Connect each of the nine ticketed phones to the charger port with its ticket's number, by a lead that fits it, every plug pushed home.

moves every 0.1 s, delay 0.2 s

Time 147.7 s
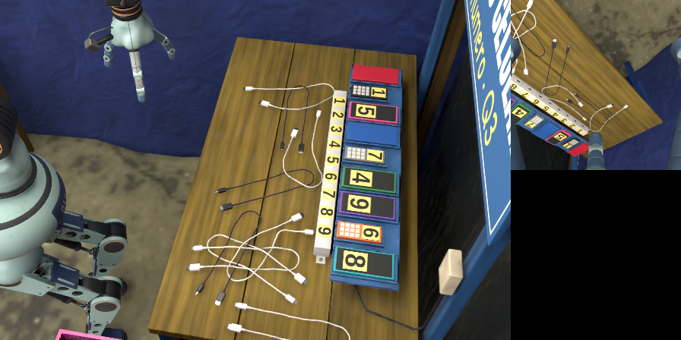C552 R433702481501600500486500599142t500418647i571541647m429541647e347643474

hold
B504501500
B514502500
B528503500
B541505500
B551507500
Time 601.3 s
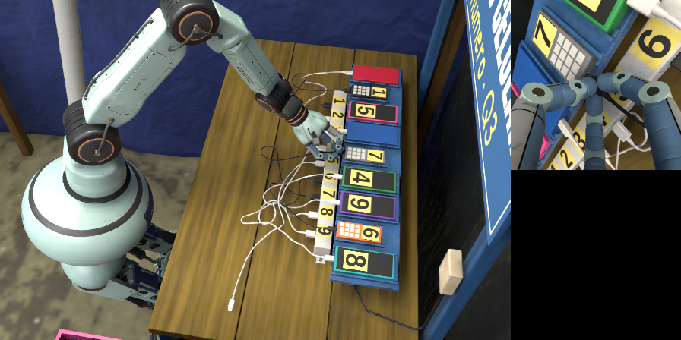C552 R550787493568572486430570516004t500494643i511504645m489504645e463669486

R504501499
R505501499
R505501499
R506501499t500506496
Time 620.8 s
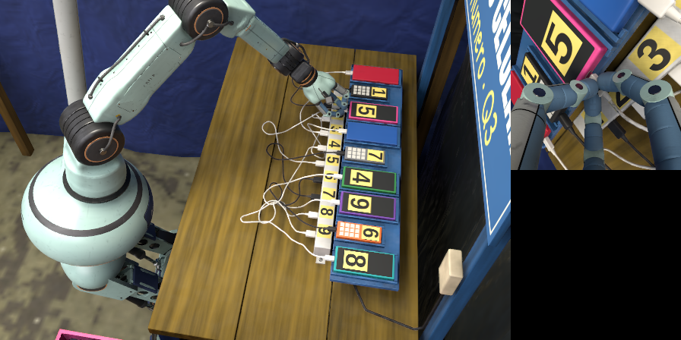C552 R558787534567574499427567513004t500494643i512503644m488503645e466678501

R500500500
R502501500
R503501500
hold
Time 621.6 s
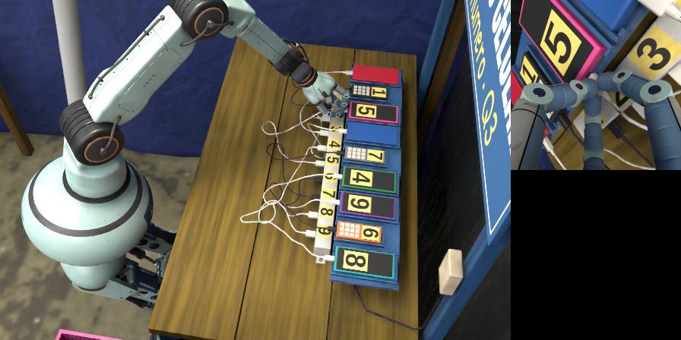C552 R558787534567574499427567513004t500494643i512503644m488503645e466678501

R505500499
R506500499m519494489
R506500500i482494490
R505501500
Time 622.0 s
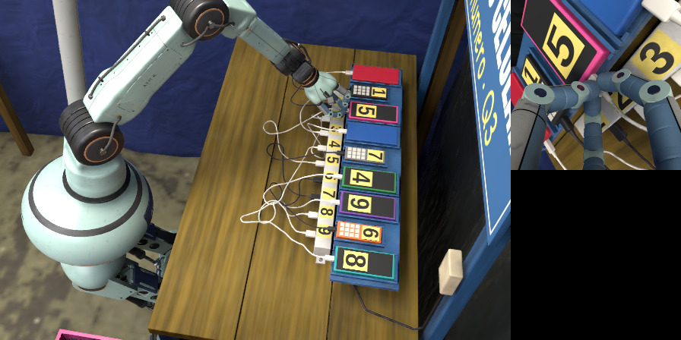C552 R560787533567574499427567513002t500497641i512503644m489502645e466679501

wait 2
R502500500t500502499i490496495m510496495
R500500500t500499500i499500500m501500500
R500500500t500498500i502501500m498501500
Rt500499500i501500500m500500499
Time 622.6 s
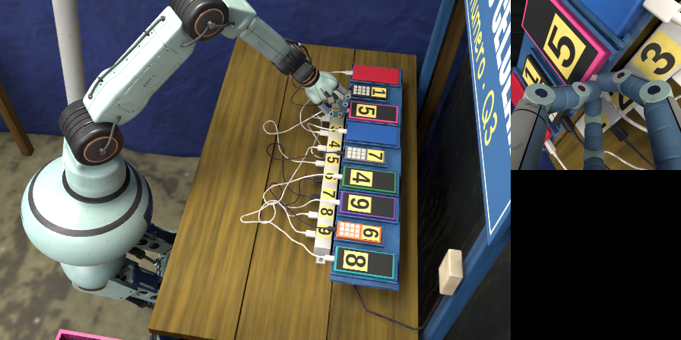C552 R559786533567574499427567513002t500497641i512503644m488503645e466678501

R500499500t500498500i502501500m499501500
R500498500t500499500i500501500m501500500
R498496500t500496500i503502500m497502500
R496493500t500493501i505503500m495503500
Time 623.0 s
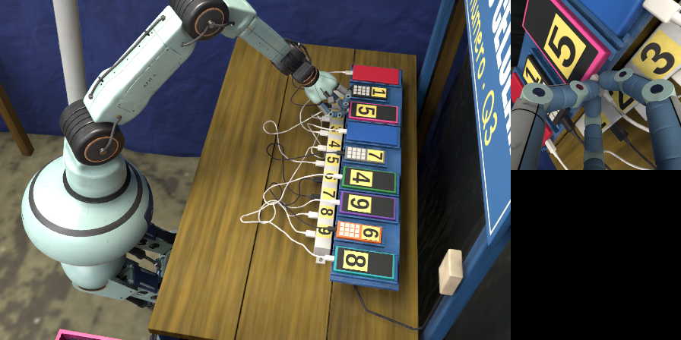C552 R559786533567574499427567513007t500494641i514504645m486504646e466678501

R492487500t500478504i516511502m485511501
R487481501t500474504i516512501m483513501
R478475503500500499500t500478503i513510501
R471470505i507506500m492506500
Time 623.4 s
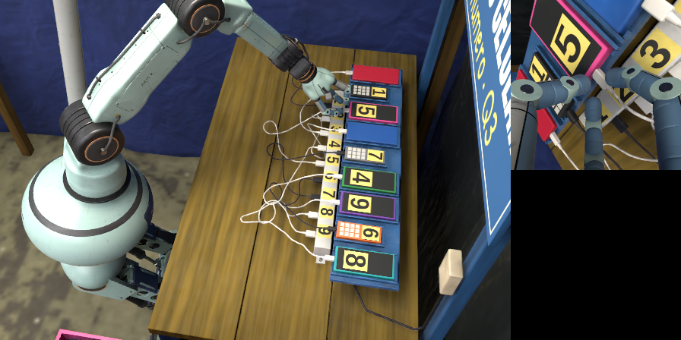C552 R555779534568574499427567513044t500471645i528514646m473514646e462673499

R464467507499501500500t500495501
R459466508499502501500
R457467509499502501500t500498500
R458469509t500499500m500501500
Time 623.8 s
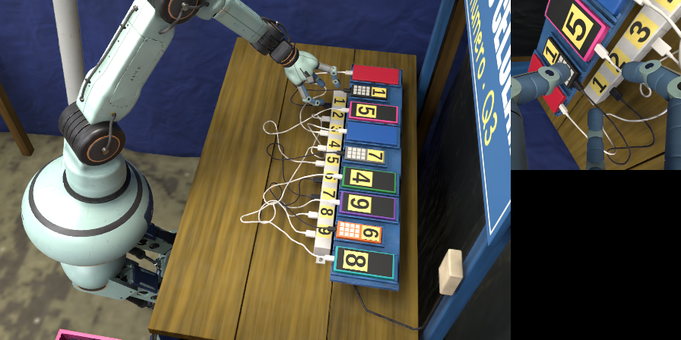C552 R539764537568573497428568514058t500463646i532518646m468518646e450662496

R462474508
R467479506500500501500
R475485505500499501500
R482489504501498501500
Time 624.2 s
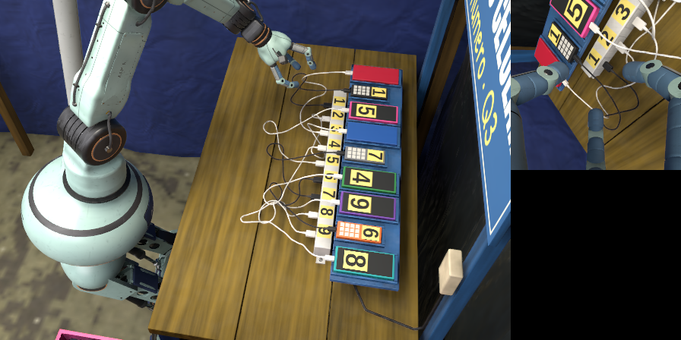C552 R524755540568573497428567514059t500462646i533518646m468519646e437654492

R490495502
hold
R500500500
hold
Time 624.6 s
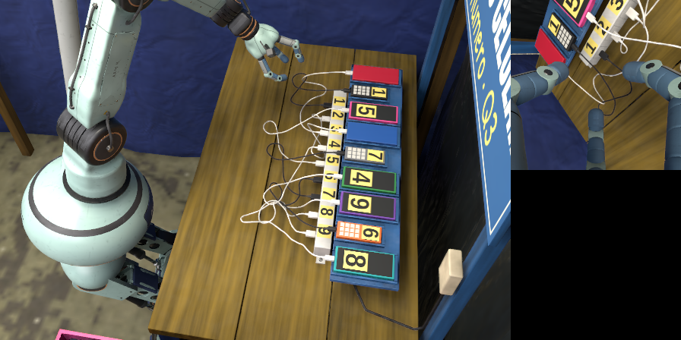C552 R519752541567574499427567513059t500462646i533518646m468519646e434652489

R501501500t500505500i495498500m505497500
R505507502499500500500t500512500i490495500m510494500
R511514504498501500500i490495500m510494500
R516522506497502499500t500512500i490494500m510494500
R518528507496502497500t500501500i498499500m502499500
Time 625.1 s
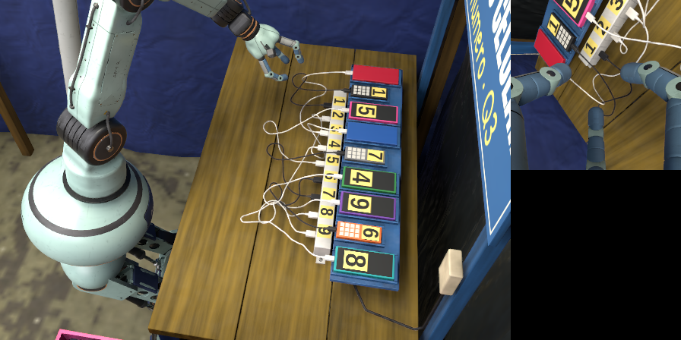C552 R521755542567574497427567513041t500472646i525515646m475514646e436653492

R520534508496501495500t500507498i492495497m509495497
R523539508496501493500t500502499i499499499m502499499
R523540508497500492500t500508498i491495497m509495497
R521538508498500492500t500501502i500500502m500500502
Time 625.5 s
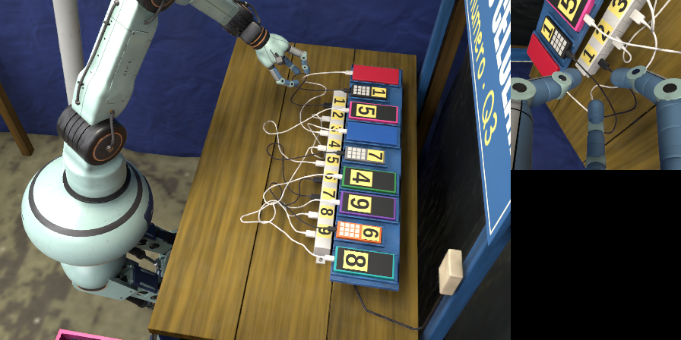C552 R529767544571570492430571511027t500478646i519511645m482511645e447664504

R517533506499500494500t500502499i497498499m504498499
R514527504500500495500t500498501i502501502m497502502
R511522503m498501501
R508516502
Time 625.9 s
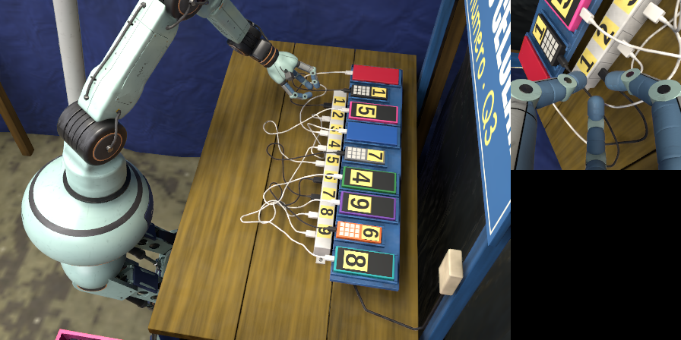C552 R538782547577563489438578509020t500481645i516509645m485509645e456676513

R504509501t500499501
hold
hold
R500500500499500500500
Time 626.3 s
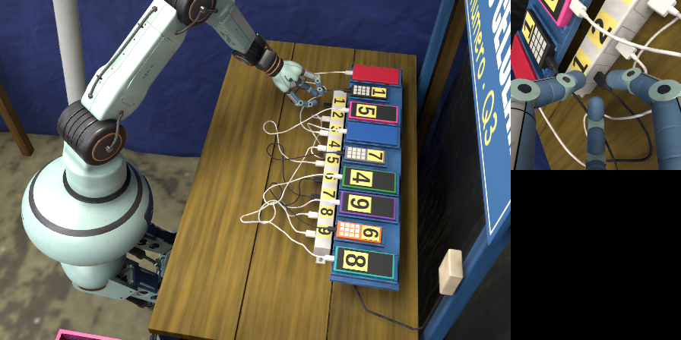C552 R541788548578562489439579509024t500479647i518510646m483510646e459680515

R500500500
hold
R500500500
R504503499500499500500
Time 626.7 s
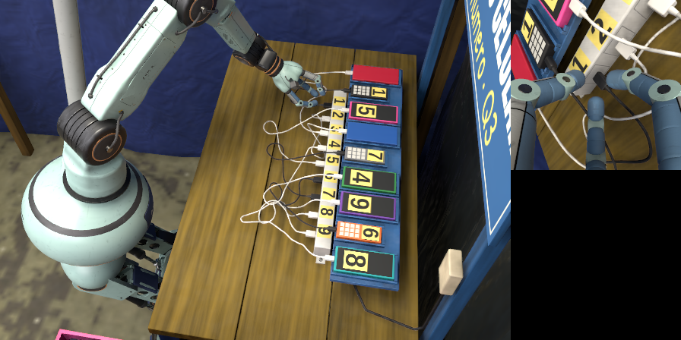C552 R541788548578562489439579508024t500479647i518510646m483510646e459680515

R508508499
R511512501
R512513505
R511513508
